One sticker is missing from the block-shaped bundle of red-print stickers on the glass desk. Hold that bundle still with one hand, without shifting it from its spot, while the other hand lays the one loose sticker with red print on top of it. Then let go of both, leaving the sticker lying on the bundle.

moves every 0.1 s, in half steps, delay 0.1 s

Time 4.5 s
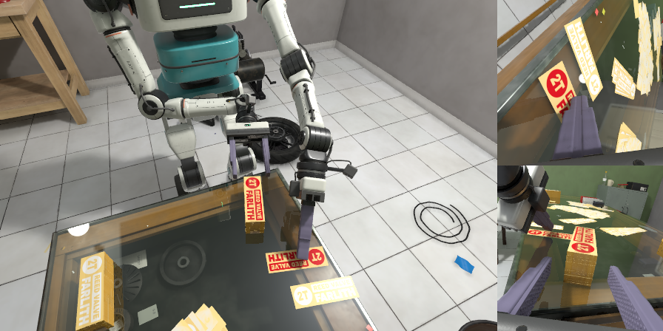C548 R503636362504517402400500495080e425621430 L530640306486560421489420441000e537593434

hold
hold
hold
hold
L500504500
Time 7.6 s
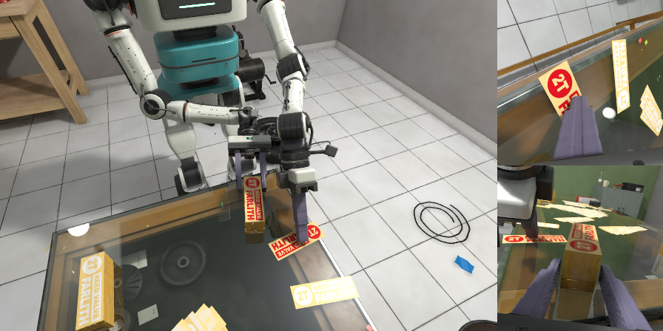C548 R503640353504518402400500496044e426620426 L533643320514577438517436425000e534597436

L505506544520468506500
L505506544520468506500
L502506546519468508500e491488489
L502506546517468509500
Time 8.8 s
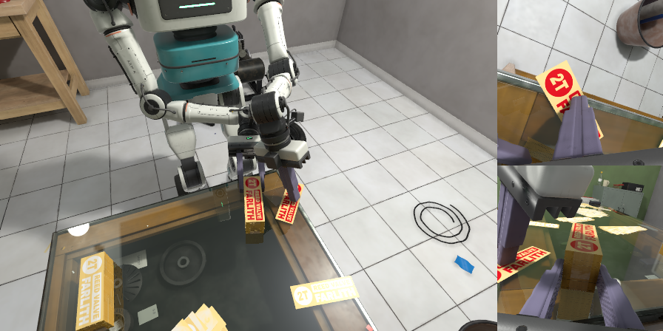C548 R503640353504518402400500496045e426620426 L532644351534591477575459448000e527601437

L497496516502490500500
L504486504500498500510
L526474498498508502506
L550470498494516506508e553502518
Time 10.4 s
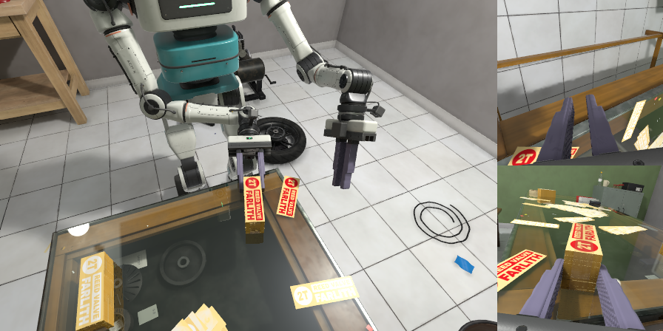C548 R503640353504517402400500496045e426620426 L562636353488577438540446426018e558608466

L494500506475530506500
L489500507475528506505
L485502509473528506500
L481504511473528506500
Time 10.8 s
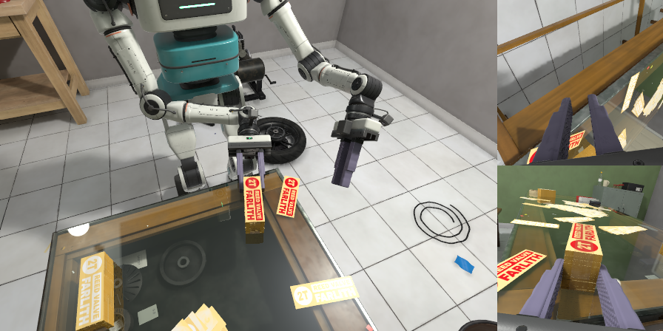C548 R503640353504517402400500496045e426620426 L561636354470564429527434430023e559611473

L477502510472526504500
L475502512470526504500
L475504516470526502500
L473504518470524502500
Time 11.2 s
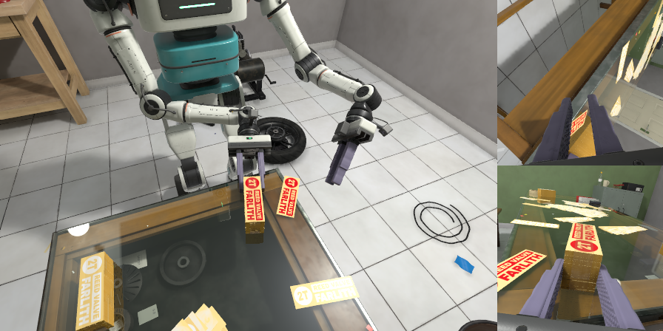C548 R503640353504517402400500496045e426620426 L556637357454546425516421441023e556614476

L471506518470524502500
L470508520470524502500
L472510522468522499500
L472510524468520499500
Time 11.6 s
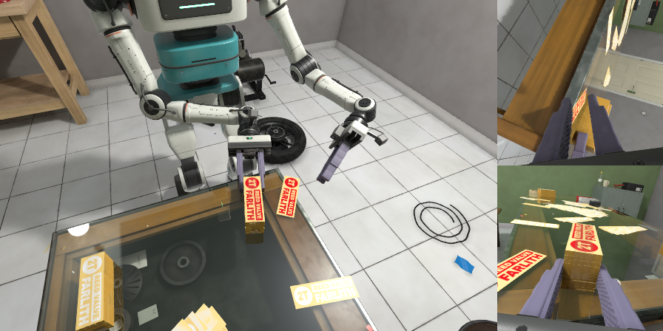C548 R503640353504517402400500496045e426620426 L550638361440528425508409459023e552617476

L472512526466520497500
L472514528466520497500
L474516528466518497500
L476518528468516498500
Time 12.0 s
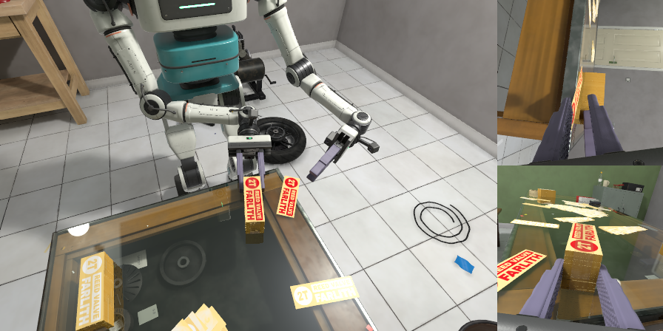C548 R503640353504517402400500496045e426620426 L544641367429510430503402483023e548617473

L480516523476512496500
L487510513484510497500
L493504508492506497500
L498502502
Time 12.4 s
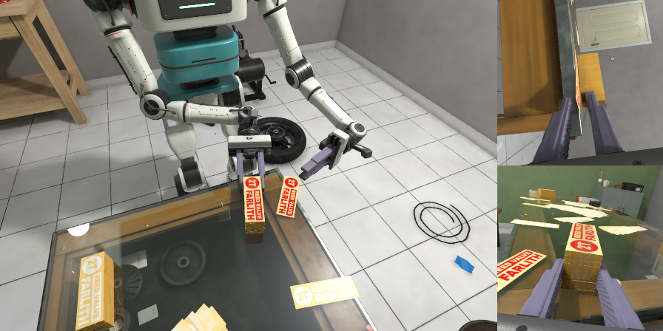C548 R503640353504517402400500496045e426620426 L540644371424500435500400499023e548616470

L500502500500500500500
hold
hold
L494500496
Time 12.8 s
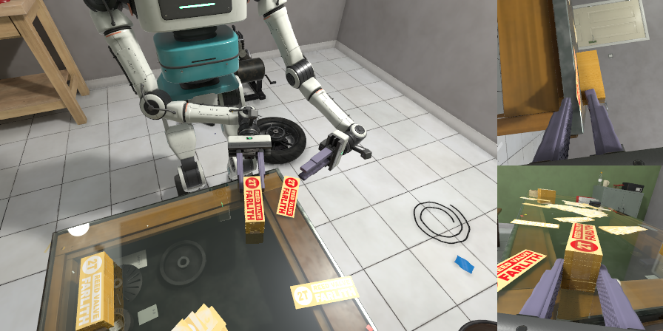C548 R503640353504517402400500496045e426620426 L540644371424500435500400499023e548616470

L487500491
L479500484
L473500480
L468500475
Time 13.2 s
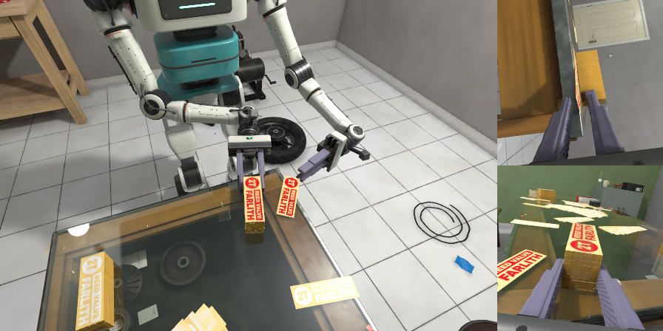C548 R503640353504517402400500496045e426620426 L537644369424500435500400499023e546617468

L470500476
L477500480
L485500489500502500500
L492500495
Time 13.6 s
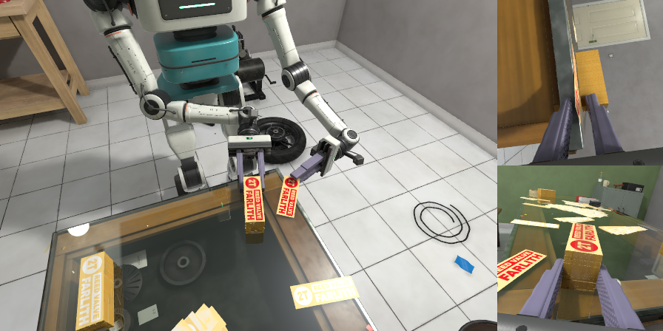C548 R503640353504517402400500496045e426620426 L531644364424500436500400499023e544617466

L498500498
hold
L500500500500500500477
hold
hold
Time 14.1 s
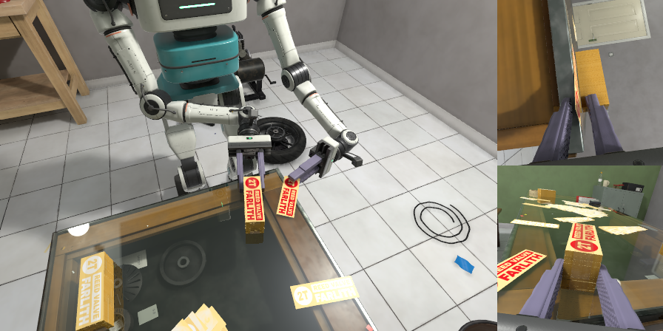C548 R503640353504517402400500496045e426620426 L530644364423500436500400499023e544617465

hold
hold
hold
L500498500
L500490500
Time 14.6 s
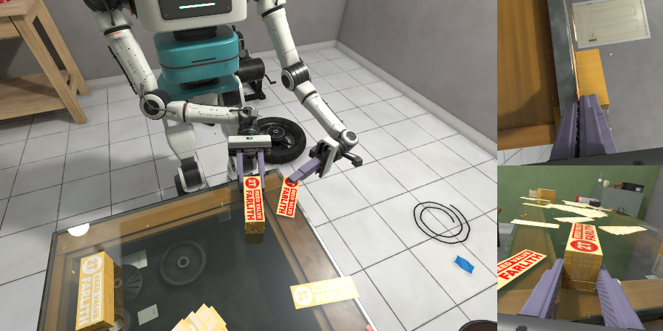C548 R503640353504517402400500496045e426620426 L530644364423500436500400499002e544617465

L498478498502498500500
L496456498504498498500
L492438497504498498500
L488426495504496500500
